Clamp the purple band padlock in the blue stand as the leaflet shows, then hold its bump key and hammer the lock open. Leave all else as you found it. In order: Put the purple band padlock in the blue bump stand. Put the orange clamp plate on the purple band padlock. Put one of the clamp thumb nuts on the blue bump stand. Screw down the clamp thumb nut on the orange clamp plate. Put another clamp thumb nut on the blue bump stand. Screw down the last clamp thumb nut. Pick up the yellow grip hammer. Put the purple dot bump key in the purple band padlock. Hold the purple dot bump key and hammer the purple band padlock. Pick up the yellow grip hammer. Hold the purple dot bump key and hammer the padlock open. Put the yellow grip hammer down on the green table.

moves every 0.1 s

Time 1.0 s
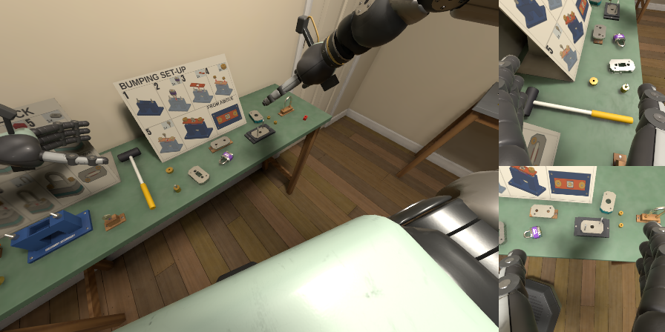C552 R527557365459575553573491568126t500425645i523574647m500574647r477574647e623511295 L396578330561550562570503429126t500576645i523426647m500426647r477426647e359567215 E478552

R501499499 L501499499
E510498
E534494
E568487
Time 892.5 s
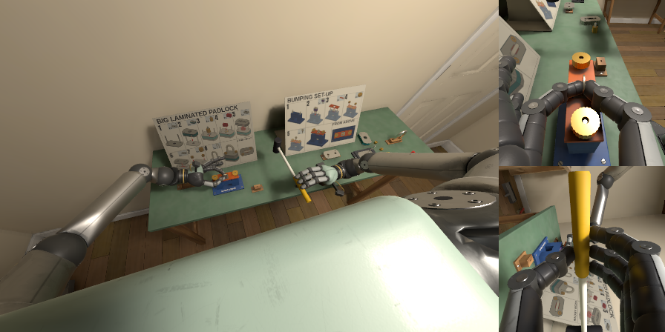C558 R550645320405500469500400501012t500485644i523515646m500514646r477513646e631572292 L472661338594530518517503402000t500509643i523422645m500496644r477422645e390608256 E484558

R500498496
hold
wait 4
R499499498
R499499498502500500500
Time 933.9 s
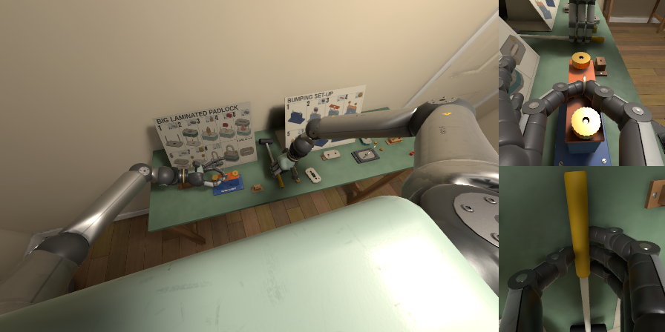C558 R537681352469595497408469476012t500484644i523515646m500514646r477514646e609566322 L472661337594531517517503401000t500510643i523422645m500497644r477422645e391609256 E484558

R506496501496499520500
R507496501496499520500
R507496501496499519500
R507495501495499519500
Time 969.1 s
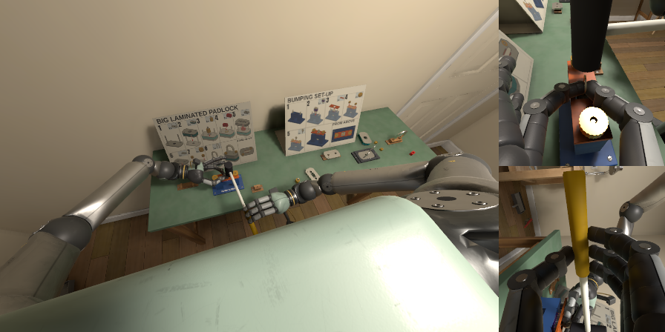C558 R503644291407509463494401489012t500484645i523515646m500514646r477512646e625581296 L472661338595530508507503400000t500511643i523422645m500498643r477422645e392604264 E484558

R498471492510500503500i500487495r500490495
R476524493492499497500
R477529497490500497500
R491510499
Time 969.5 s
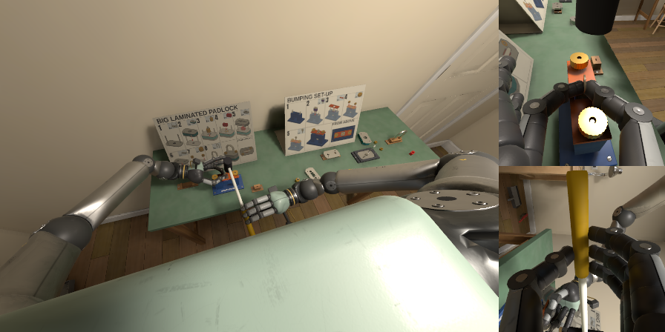C558 R499642289407510463495401487012t500484645i523514646m500514646r477513646e624583297 L472661338595530508507503400000t500511643i523422645m500497644r477422645e392604265 E484558

L499499499
R501499497
hold
hold
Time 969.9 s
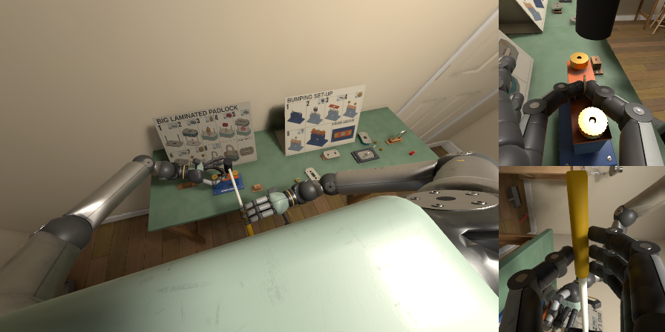C558 R499643289407510464494401488012t500484645i523514646m500514646r477513646e624583297 L472661339595530508507504400000t500511643i523422645m500497644r477422645e392604265 E484558

R499500500
R499500500
L499499500
hold
hold
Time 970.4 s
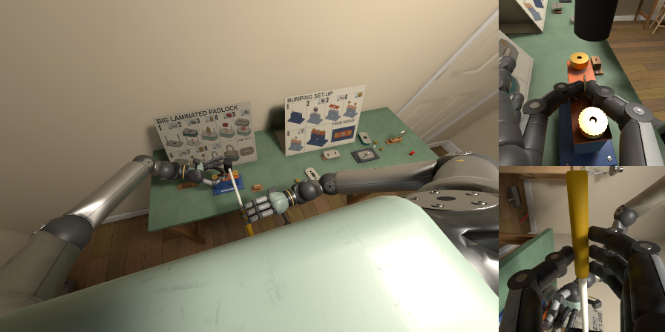C558 R499643289407510464494401488012t500484645i523514646m500514646r477513646e624583297 L472661339595530508507503400000t500511643i523422645m500497644r477422645e392604265 E484558

R500475498509499502500
R498448497518499504500
R482424496526500507500
R468423495526500508500e503481507
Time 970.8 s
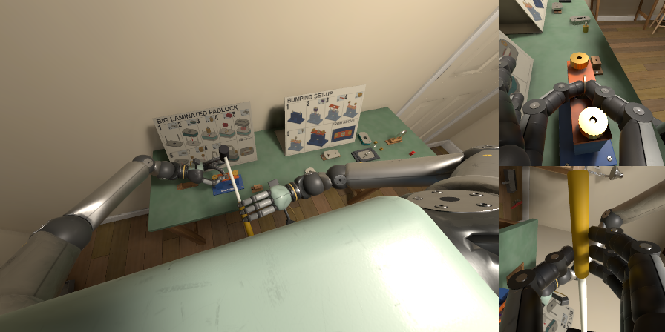C558 R496624289407513466500406465012t500484645i523515646m500514646r477512645e628574296 L472661339595530508507503400000t500511643i523422645m500497644r477422645e392604265 E484558

R477479494507500503500e492504511
R495549495484500496500
R511586503472500491500i500490496m500488495
R520595510469500490500
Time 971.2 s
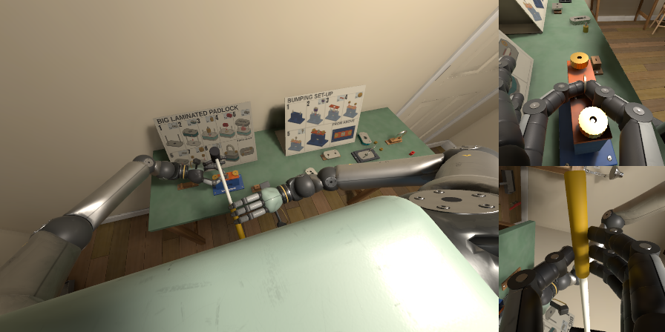C558 R492635288407512464496403477012t500484645i523514645m500514646r477513645e623582300 L472661339595530508507503400000t500511643i523422645m500497644r477422645e393604266 E484558

R523593513470500489500
R526537508488500495500
R528456501515501504500i500494498r500483494
R527417495527501507500
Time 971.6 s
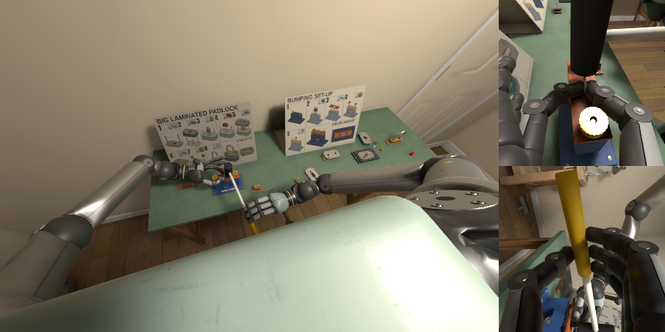C558 R503648292408511463491401492012t500484645i523514645m500514646r477513645e624583297 L472661338595530507507503400000t500511643i523422645m500497644r477422645e392604265 E484558

R504455491514500504500i500489496r500489496e517470494
R477512492496499499500e485520513
R474527496491500498500
R488512499
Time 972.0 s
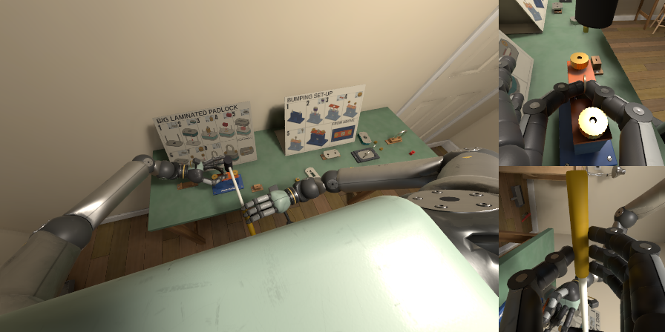C558 R499642289408512463493401486012t500484645i523514645m500514646r477513646e624581298 L472661339595530507507503400000t500511643i523422645m500497644r477422645e392604266 E484558

hold
Lt500480488
R500499498
hold
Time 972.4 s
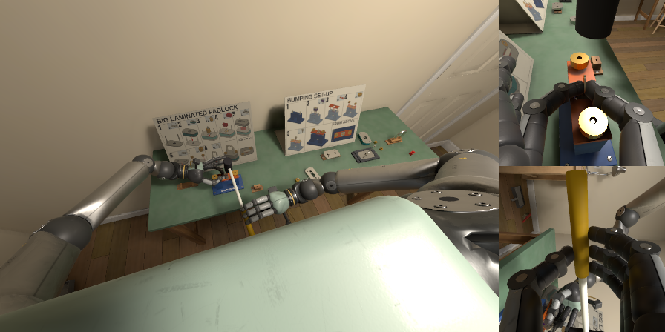C558 R499643289408512464492401487012t500484645i523514645m500514646r477513646e624581298 L472661339595530508507504400000t500511643i523422645m500497644r477422645e392604266 E484558

R499489499504500501500
R500466497512500503500
R492443496520500505500
R475423496526500508500
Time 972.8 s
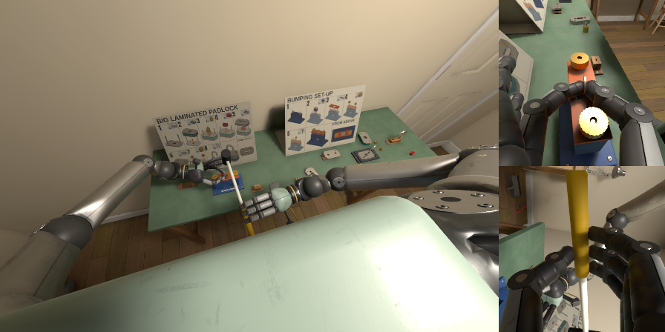C558 R498629289407514466496404471012t500484645i523514645m500514646r477513646e628574296 L472661339595530508507503400000t500511643i523422645m500497644r477422645e392604265 E484558

R471445495518500506500
R484509494497500499500
R502568499478500493500e481532509
R514593506470500491500e477538508
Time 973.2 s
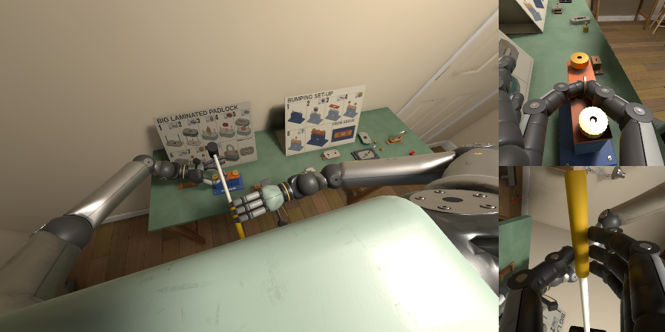C558 R492629288407514466496404471012t500484645i523514645m500514646r477513646e625579299 L472661339595530508507504400000t500511643i523422645m500497644r477422645e393604266 E484558

R520596513469500490500
R522577512475500491500
R526505505499500498500
R529433498522501506500i500497499r500479492
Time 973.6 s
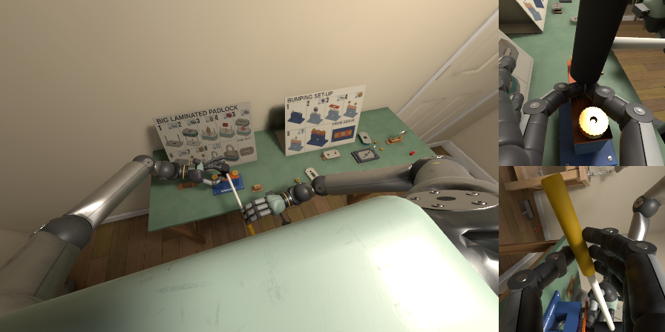C558 R501655292408512461488401499012t500484645i523511644m500514646r477517647e620587299 L472661338595530508507503400000t500511643i523422645m500498644r477422645e392604265 E484558

R519424493524501507500
R492478490507500502500i500488496r500490496
R475518493494499499500
R480519497493499499500
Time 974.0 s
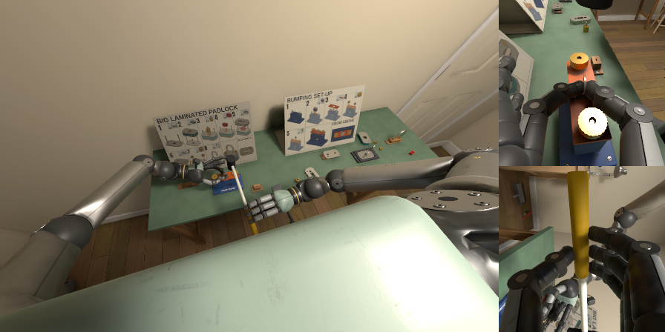C558 R501641290408513464492402484012t500484645i523514646m500514646r477513646e625580297 L472661339595530508507504400000t500511643i523422645m500497644r477422645e392604266 E484558

R493505499498500499500
hold
hold
hold
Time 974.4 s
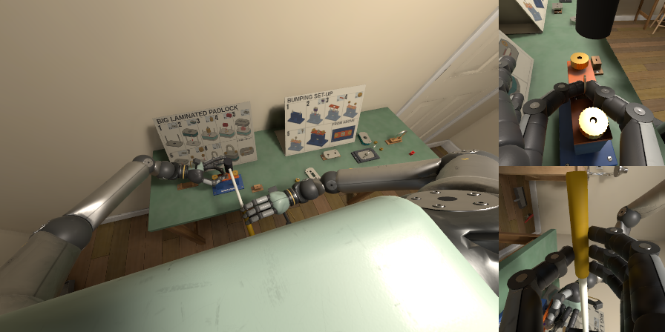C558 R499643289408513463491401487012t500484645i523514646m500514646r477513646e625581298 L472661339595530508507504400000t500511643i523422645m500497644r477422645e392604266 E484558

R499500500 L499500497500493500500
L499500496500487500500
L499499496500490500500
hold
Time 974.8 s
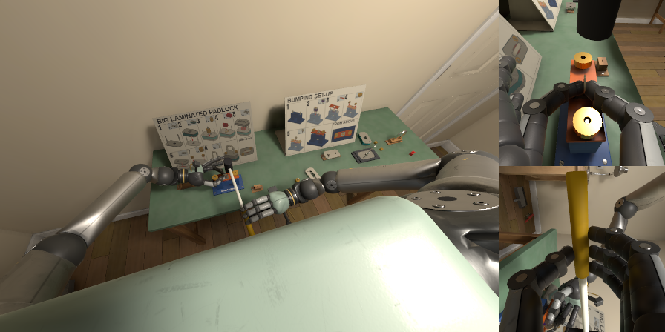C558 R500643289408513463491401487012t500484645i523514646m500514646r477513646e625581298 L472661338593531519519504402000t500511643i523422645m500497644r477422645e390608256 E484558

hold
hold
hold
R499499498
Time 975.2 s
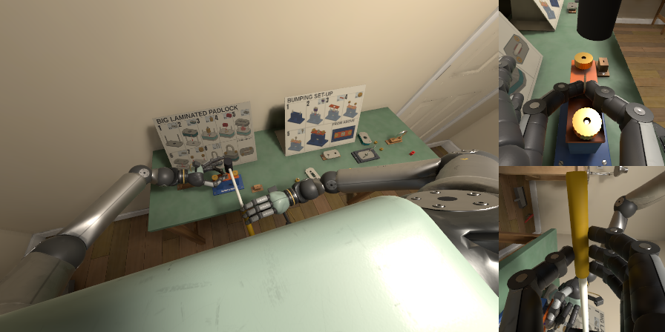C558 R499643289408513463491401487012t500484645i523514646m500514646r477513646e625581297 L472661338593531520520503402000t500511643i523422645m500497644r477422645e390608255 E484558

L499499498
L499499497
hold
hold
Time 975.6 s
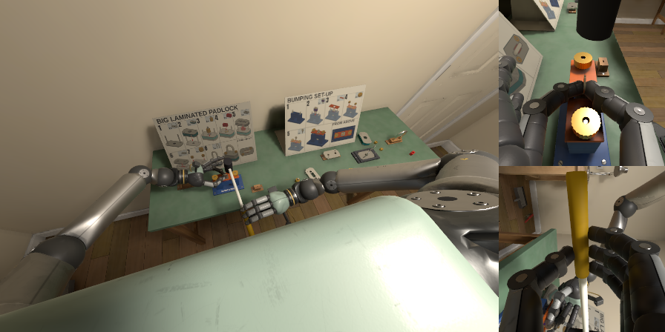C558 R499643289408513463491401487012t500484645i523514646m500514646r477513646e625581297 L472661338593530520520504402000t500510643i523422645m500497644r477422645e390609254 E484558

L500500496500494500500
L500500494500488500500
L499499494500490500500
Lt500482491m500524486
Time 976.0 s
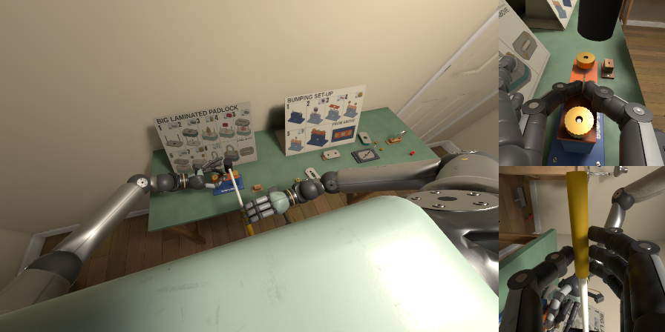C558 R499643289408513463491401487012t500484645i523514646m500514646r477513646e625581297 L472661337590531531531504405000t500509642i523422645m500495644r477422645e389612246 E484558

Lm500526484
hold
L500500498500499500500
L500500497500495500500
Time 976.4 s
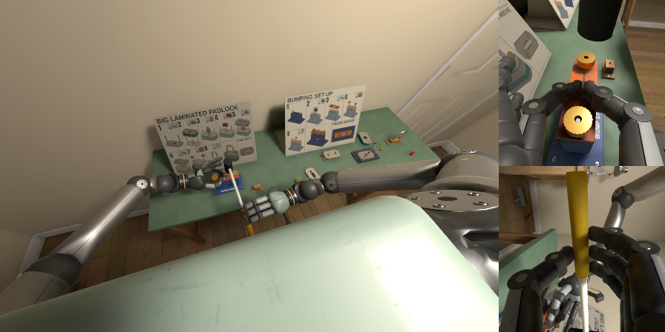C558 R499643289408513463491401487012t500484645i523514646m500514646r477513646e625581297 L472661337590530532532503405000t500508642i523422645m500495645r477422645e389612245 E484558

L501500496500490500500
L501500496500492500500
L500500497t500484492m500527483
hold
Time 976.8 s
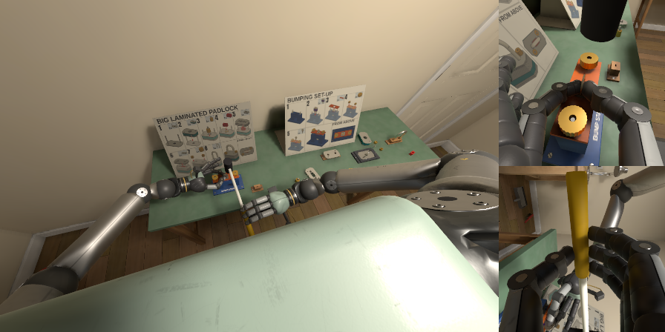C558 R499643289408513463491401487012t500484645i523514646m500514646r477513646e625581298 L472661337586531540541504409000t500508642i523422645m500495645r477422645e389614239 E484558

hold
L501500497500495500500
L501500496500491500500
Lt500485492m500528482
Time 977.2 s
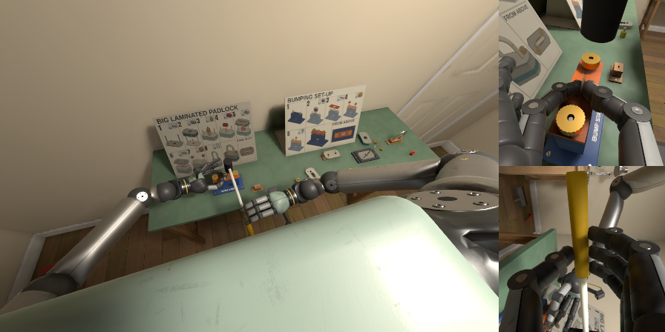C558 R499643289408513463491401487012t500484645i523514646m500514646r477513646e625581297 L472661337583531546547503412000t500508642i523422645m500495645r477422645e389616234 E484558

L500500497500498500500
hold
hold
L501500497500496500500
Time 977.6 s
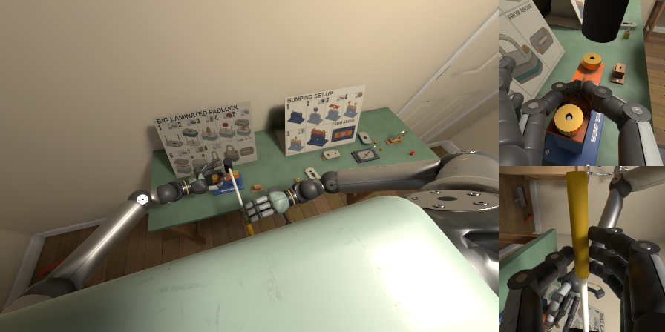C558 R499643289408513463491401487012t500484645i523514646m500514646r477513646e625581297 L472661337583531547549503413000t500508642i523422645m500494645r477422645e390616233 E484558

L501500496500493500500m500529480
L501500496500495500500e500501491
L500500497500498500500
L500500497
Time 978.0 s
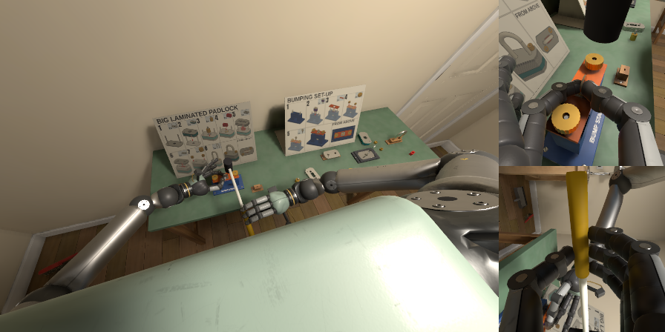C558 R499643289408513463491401487012t500484645i523514646m500514646r477513646e625581297 L472661337579531553555504416000t500508642i523422645m500494645r477422645e390617230 E484558

hold
L500500497500501500500
L500500498500506500500
L500500500500511500500t500487493m500530480
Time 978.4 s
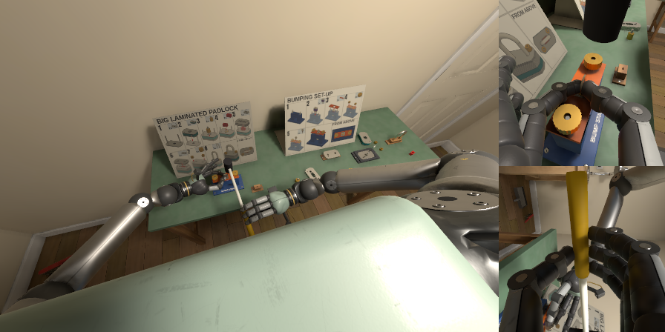C558 R499643289408513463491401487012t500484645i523514646m500514646r477513646e625581298 L472661337582531549550504413000t500508642i523422645m500494645r477422645e389616232 E484558

L499500500500514500500
L499500501500514500500
L499500501500514500500
L499500501500513500500
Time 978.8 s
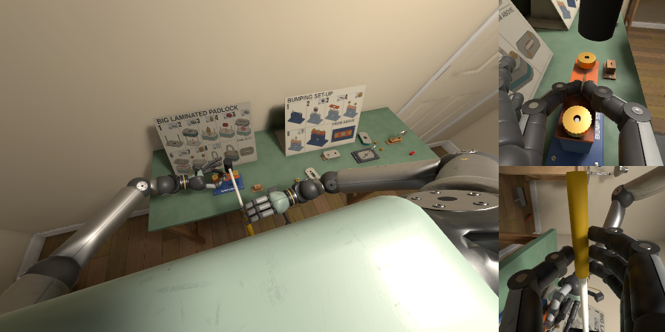C558 R499643289408513463491401487012t500484645i523514646m500514646r477513646e625581297 L472661337590530531531504405000t500508642i523422645m500495645r477422645e389612244 E484558

L499500500499509500500
hold
L500499499
hold
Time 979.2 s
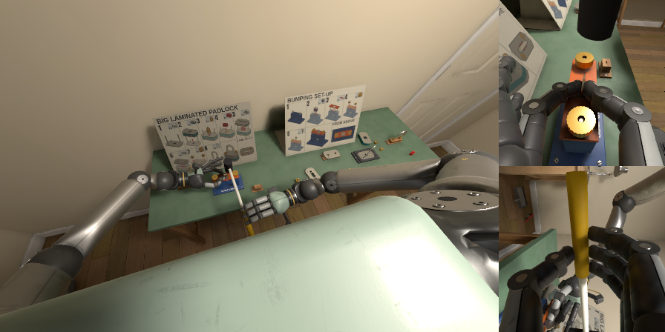C558 R499643289408513463491401487012t500484645i523514646m500514646r477513646e625581297 L472661337592530526526503404000t500508642i523422645m500495645r477422645e389610249 E484558

R499496499502500501500
R496482500506500503500
R493466501511500505500e506484502
R491458501514499506500
